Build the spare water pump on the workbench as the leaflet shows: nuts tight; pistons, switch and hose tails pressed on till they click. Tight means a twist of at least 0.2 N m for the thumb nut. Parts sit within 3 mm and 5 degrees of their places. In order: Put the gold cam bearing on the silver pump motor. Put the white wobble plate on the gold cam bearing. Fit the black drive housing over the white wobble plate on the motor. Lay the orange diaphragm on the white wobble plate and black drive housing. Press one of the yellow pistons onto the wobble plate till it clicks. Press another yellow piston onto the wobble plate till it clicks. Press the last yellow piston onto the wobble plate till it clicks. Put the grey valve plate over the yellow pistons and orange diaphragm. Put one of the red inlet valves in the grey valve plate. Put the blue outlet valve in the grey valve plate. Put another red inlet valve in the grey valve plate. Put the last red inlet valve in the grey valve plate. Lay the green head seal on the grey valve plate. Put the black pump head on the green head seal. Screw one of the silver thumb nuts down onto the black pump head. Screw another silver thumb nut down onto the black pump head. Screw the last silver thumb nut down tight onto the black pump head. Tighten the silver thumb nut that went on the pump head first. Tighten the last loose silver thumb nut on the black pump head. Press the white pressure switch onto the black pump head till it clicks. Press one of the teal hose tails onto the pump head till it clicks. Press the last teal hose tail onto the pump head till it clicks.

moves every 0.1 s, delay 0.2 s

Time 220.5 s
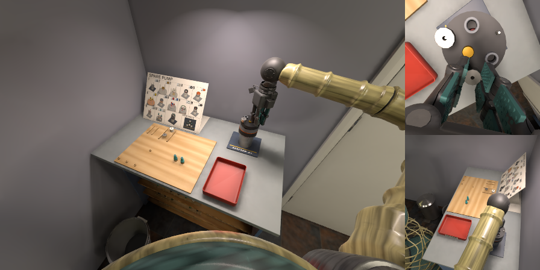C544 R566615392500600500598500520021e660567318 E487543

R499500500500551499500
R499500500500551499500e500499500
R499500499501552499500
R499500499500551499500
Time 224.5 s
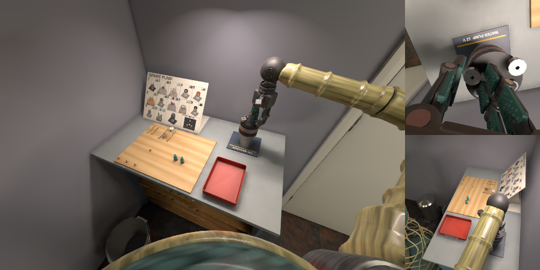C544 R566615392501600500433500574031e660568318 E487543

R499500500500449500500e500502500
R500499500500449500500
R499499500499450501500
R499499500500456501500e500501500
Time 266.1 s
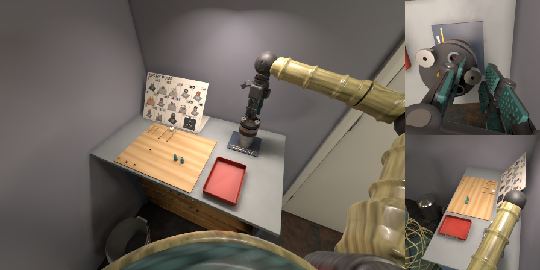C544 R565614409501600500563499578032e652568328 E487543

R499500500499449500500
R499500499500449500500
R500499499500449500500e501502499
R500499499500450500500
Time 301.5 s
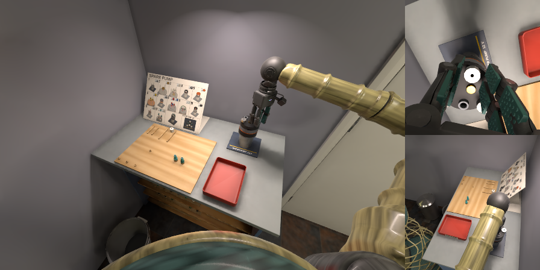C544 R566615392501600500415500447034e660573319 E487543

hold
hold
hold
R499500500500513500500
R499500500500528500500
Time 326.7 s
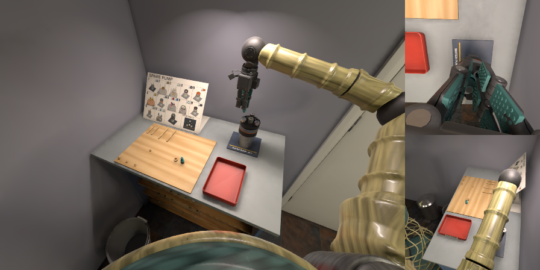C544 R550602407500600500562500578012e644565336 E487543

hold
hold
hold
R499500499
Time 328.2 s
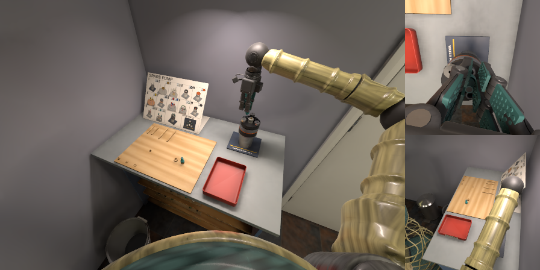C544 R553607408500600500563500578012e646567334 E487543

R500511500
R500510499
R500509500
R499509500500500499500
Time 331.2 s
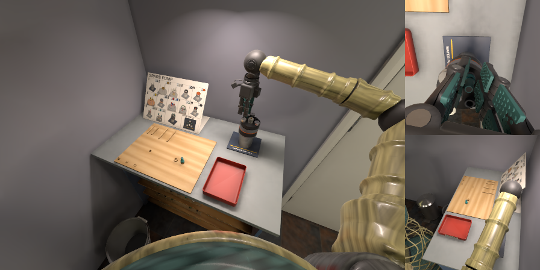C544 R553613409501600500563500578019e646569334 E487543

R491481495
R479479490500500500504
R464485482e486495513
R452495477e482497517
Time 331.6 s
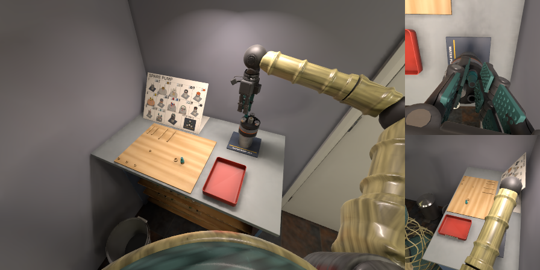C544 R551607407501600500563500577019e646567335 E487543

R449507475e479499519
R451514475e478500519
R454520476e477503519
R454524477e476503519
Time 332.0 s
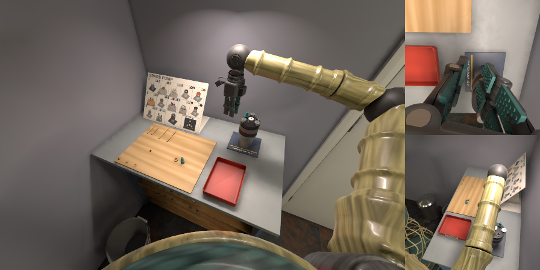C544 R531607397501600500563499578023e638565342 E487543

R455526478e475505519
R455526478e472508520
R456526478e470509520
R456526477e467508520
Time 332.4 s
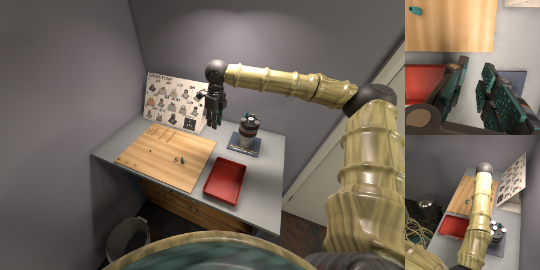C544 R512617388501600500563499578023e627566350 E487543

R455526477e465509520
R456526478e464511519
R458525479e465510517
R460524480e464511516
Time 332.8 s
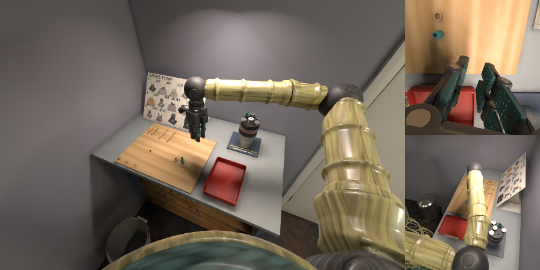C544 R493629378501600500563499578023e613570359 E487543

R466519483e468510513
R472515486e476507509
R482512490e483506506
R489506494e488504504
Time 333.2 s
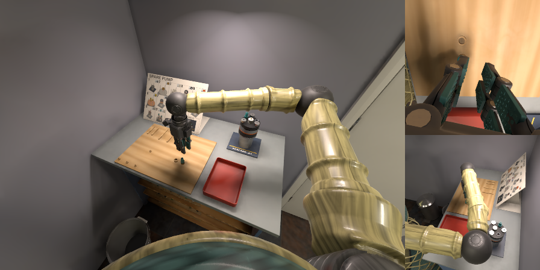C544 R477638370501600500563500578023e598574366 E487543

R495502497
hold
R500500500
hold
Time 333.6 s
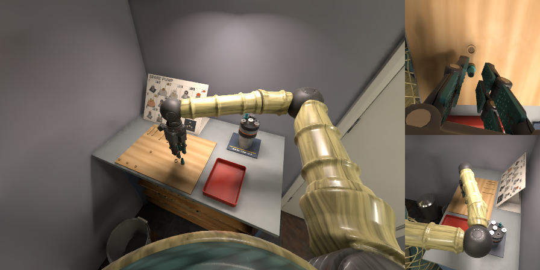C544 R473643368501600500563500578023e593578368 E487543

hold
hold
R500506500500503500500e499508500
R500513501500505500500
R500521501500505500500
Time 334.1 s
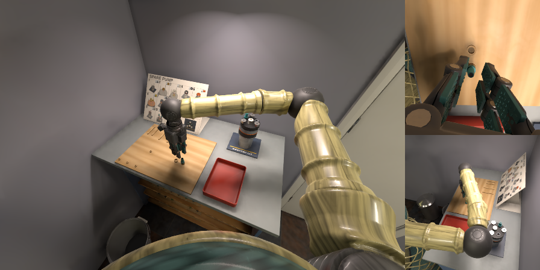C544 R473642368500600500563500578023e593578368 E487543

R500523501500504500500
R500521500e500511500
R500513500500501500500e499509500
R500506500e500504500
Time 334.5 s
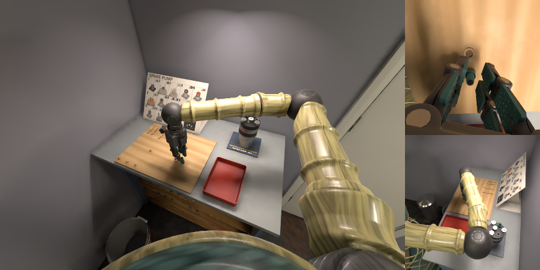C544 R473649368500600499568500573023e592580368 E487543

Re499501500
hold
R500500500501500500483
R500500500
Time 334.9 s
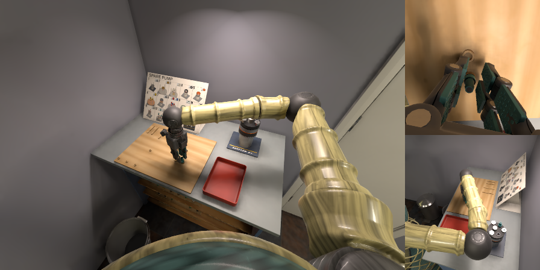C544 R473652368500600499569500572023e592582368 E487543

R500500499500500500500
hold
hold
hold
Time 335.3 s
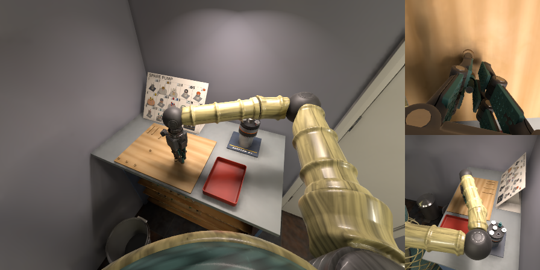C544 R473652368500600500569500572012e592582368 E487543

R499494500
R500486500
R503475501500501500500e504490499
R509466503500502500500
R522461508500507500500e522482492
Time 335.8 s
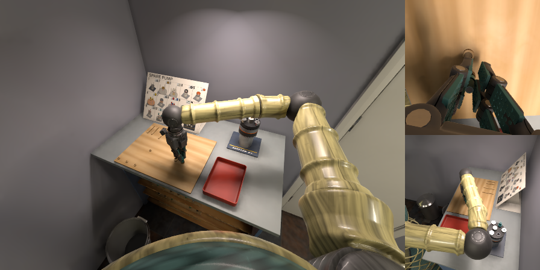C544 R473649368500600500569500572012e593580368 E487543

R536462512500513500500e535482486
R544464515499517500500e541484482
R546466516499521499500e540485481
R547467517500524499500e539486479
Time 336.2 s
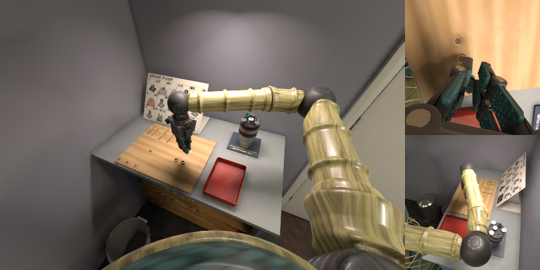C544 R482634371500600500576500565012e602574364 E487543

R547467517500525499500e540487477
R547468516500527499500e538487476
R546468516500528499500e535486476
R547467517500528499500e532489476
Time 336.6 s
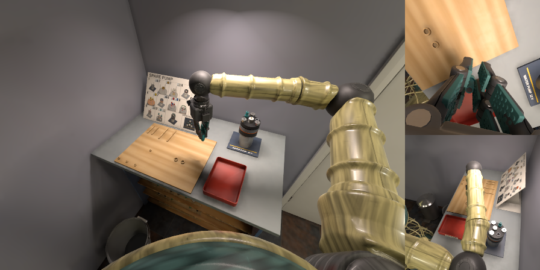C544 R502619379500600500593500536012e620568355 E487543

R547468517500528499500e530491476
R548471517500528499500e529494476
R549474517500528500500e528495475
R552482519500528500500e528498474
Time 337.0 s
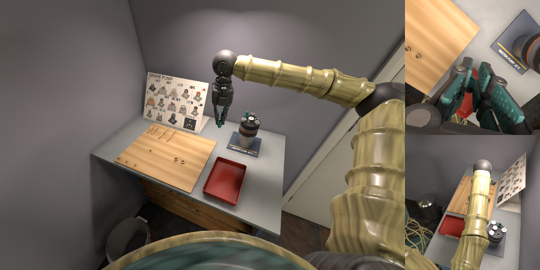C544 R523606386500600500600500494012e635563344 E487543

R554490519500528499500e526502475
R554497519500525499500e524505476
R554501519500522499500e523507476
R551503518500518499500e519507479
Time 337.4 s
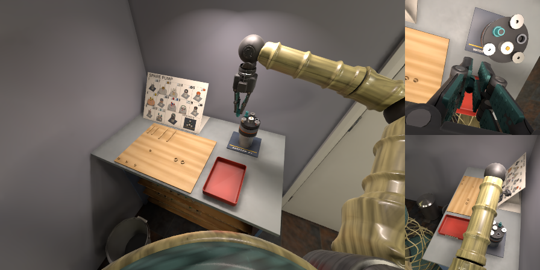C544 R545598394500600500589500454012e647562333 E487543

R543506516501513499500e515507483
R528513511501508499500
R515518506500504499500
R505517502
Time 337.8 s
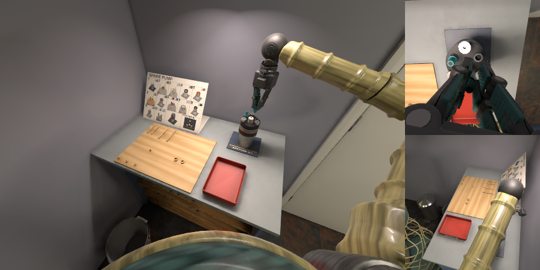C544 R567599402500600499573500432012e655565324 E487543

R501512500
hold
R499501499
hold
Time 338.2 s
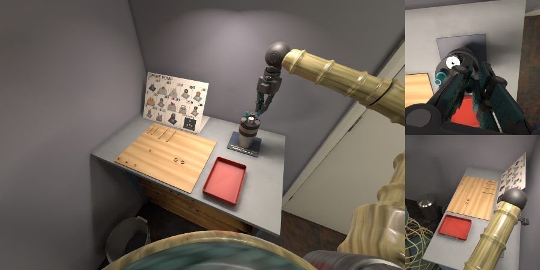C544 R571606403501600499570499429012e657567322 E487543

hold
R499504500
R499509500
R499511501
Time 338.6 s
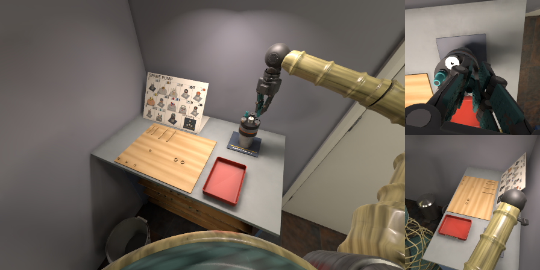C544 R571606403501600499570499429012e657567322 E487543

R499510500
R499510500
R499510499
R499509499
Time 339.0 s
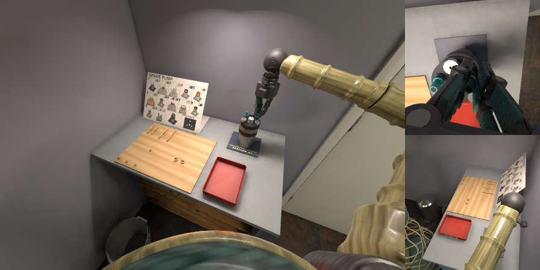C544 R571611403501600499570499429012e657568322 E487543

R500510499
R500510500500500500500
R500510500
hold
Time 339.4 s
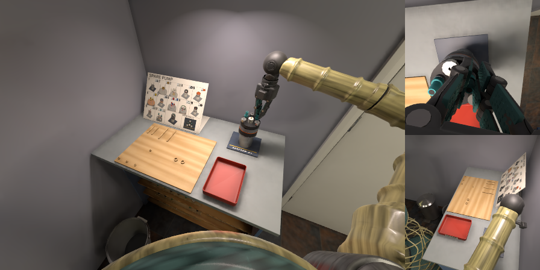C544 R571613404500600500570500429012e658569322 E487543

hold
R499505499
R499502499
R499500499e499504502
R499498500e499504502
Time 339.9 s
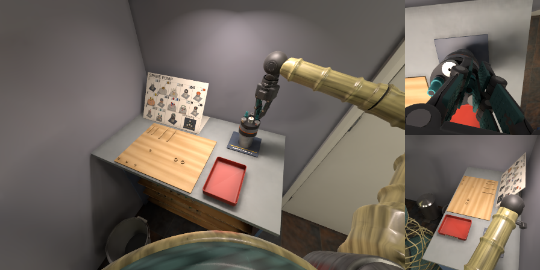C544 R571613404500600500570500429012e658569321 E487543

R499497500e499499501
hold
hold
hold
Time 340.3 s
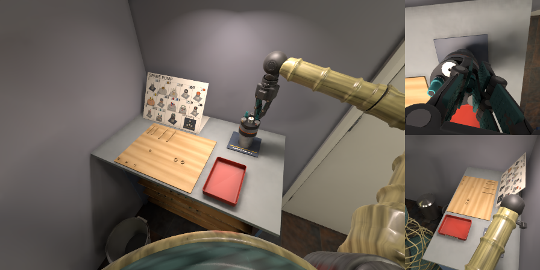C544 R571613404500600500570500429012e658570321 E487543

R499499499
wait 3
R499499499500500500510
R499499499500500500507
hold
hold
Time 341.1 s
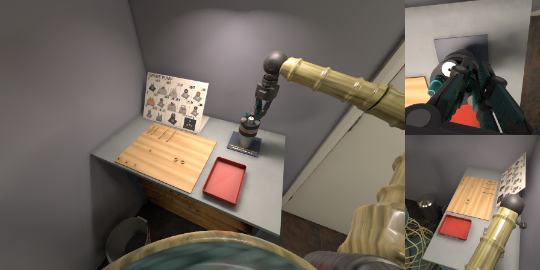C544 R571613404500600500570500429012e658569321 E487543

R500498500
R499491500
R499481499
R498469497
